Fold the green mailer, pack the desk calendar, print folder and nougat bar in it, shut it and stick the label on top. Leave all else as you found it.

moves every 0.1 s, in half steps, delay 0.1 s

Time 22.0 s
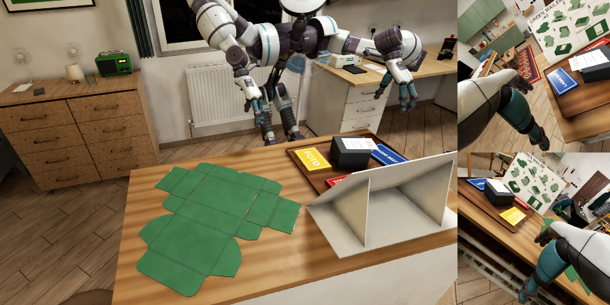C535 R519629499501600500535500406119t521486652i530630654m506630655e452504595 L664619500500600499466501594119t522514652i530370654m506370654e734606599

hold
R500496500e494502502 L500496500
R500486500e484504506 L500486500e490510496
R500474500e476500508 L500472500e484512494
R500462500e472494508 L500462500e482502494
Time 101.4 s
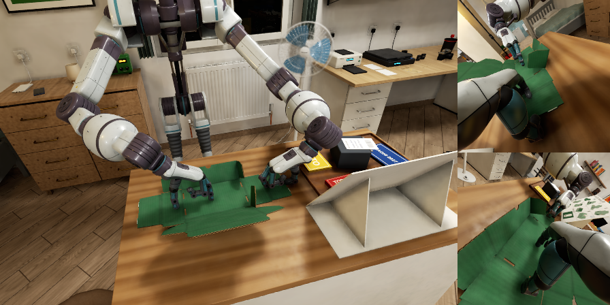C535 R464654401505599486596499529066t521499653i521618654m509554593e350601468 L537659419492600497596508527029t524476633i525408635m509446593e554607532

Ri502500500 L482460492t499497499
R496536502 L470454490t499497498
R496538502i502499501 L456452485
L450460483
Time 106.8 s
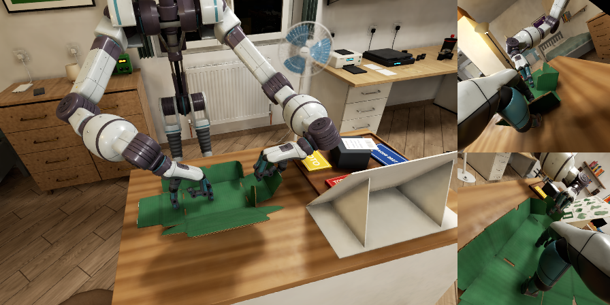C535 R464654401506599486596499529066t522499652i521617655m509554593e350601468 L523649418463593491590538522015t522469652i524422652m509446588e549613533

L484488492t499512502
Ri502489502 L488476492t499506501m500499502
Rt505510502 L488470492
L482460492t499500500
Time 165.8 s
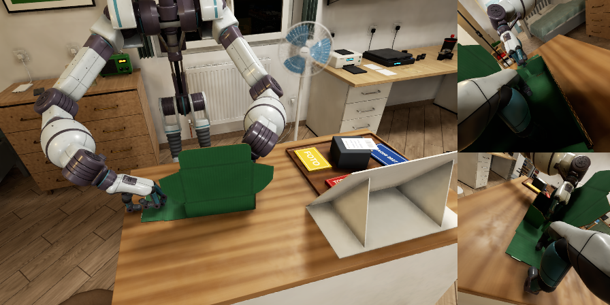C535 R426660398509600501599491509028t524525633i525592635m508554593e325599477 L488654406499600503597500524061t521498653i521387654m509446591e534609514

hold
L504532500
Rt501500500
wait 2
R504508496
R508508498t500500501
R512506498i500500501
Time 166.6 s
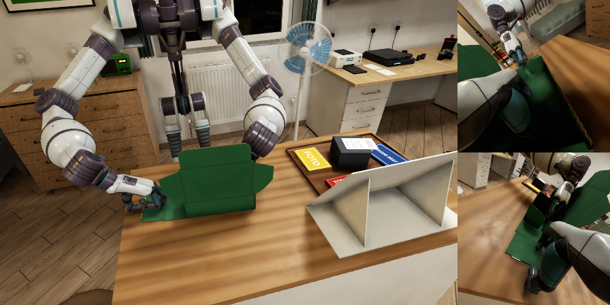C535 R426660398509600501599491509027t524525633i525591635m508554593e325599477 L488654406499600503597500524061t521498653i521387654m509446591e534609514

R514506498
R512506498
R512508498i499501501
R512506498
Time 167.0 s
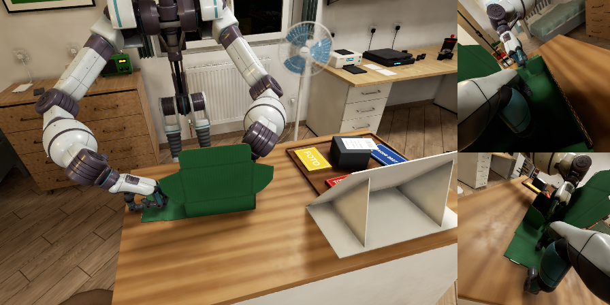C535 R427660398509600501599491509028t524524634i525591635m508554593e326599476 L488654406499600503597500524061t521498653i521387654m509446591e534609514

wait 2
Rm500500499
R508506496t500504499i500497499m500500497
Rt500507498i501494498m500499496
Rm500500496
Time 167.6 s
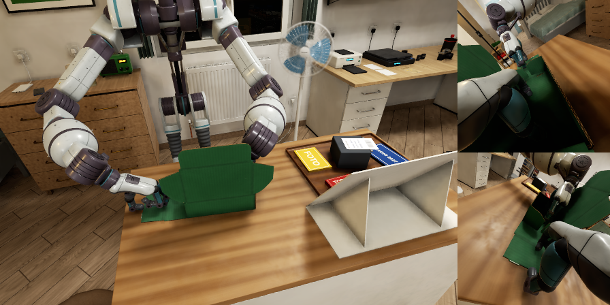C535 R428659398509600501599491509029t524523634i524591636m508554592e326599476 L488654406499600503597500524061t521498653i521388654m509446591e534609514

R508506498t500501499i500503500m500500502
Rt499501499
R504498496
R508488498t499502498
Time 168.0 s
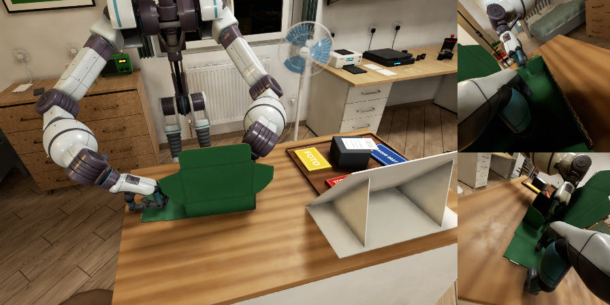C535 R428660398509600501599491509028t525523634i525590635m508554592e326599476 L488654406499600503597500524061t521498653i521387654m509446591e534609514

R514474498500498500500
R520462500t500503498
R532454501
R546454503t499504498 L504534502
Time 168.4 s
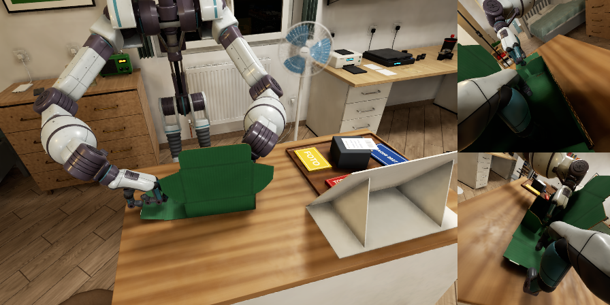C535 R429654398509600500599491510030t525523634i525591635m508554592e325597475 L488654406499600503597500524061t521498653i521388654m509446591e535609514

R554460505t499504498
R554474505
R534496501
R502512496 L504536500
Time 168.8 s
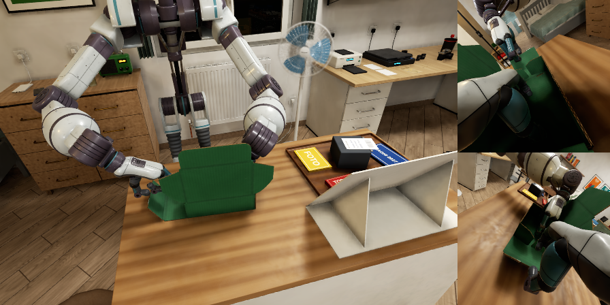C535 R438644400508600500599492510026t524526631i525591635m508554592e329595472 L488654406499600503597500524061t521498653i521387654m509446591e534609514

R480518494502500496500t500500501
R474518494502500492500t500500502 L504534500
R478512498502498486500t500499502
R480504502504498478500t500499502
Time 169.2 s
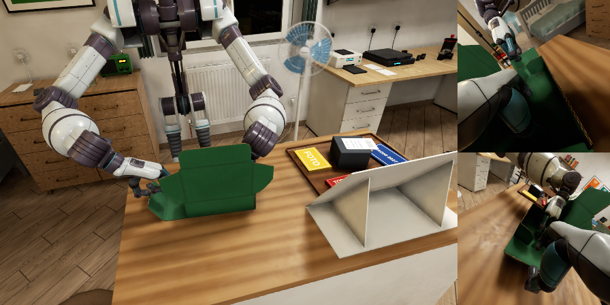C535 R435645399511599501599489510025t524527632i525591635m508554592e327596474 L488654406499600503597500524061t521498653i521387654m509446591e534609514

R482498504504496474500 L504532500
R480498504504496472500t501499500e478518526
R482500502504496474500
R484502500504498480500t500499500
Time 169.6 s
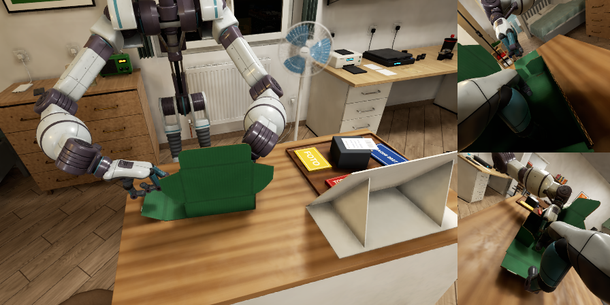C535 R431644401528596503595472512026t524526633i525591635m508554592e322600479 L488654406499600503597500524061t521498654i521387654m509446591e534609514

R492504500502498488500t500499500
L504532502
R500506496502500498500
hold
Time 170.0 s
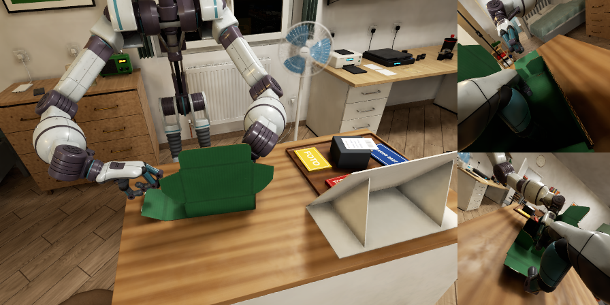C535 R429644401537593505592463513028t524525633i525591635m508554592e320602482 L488654406499600503597500524061t521498654i521387654m509446591e535609514

L504534500
R502504496
hold
hold
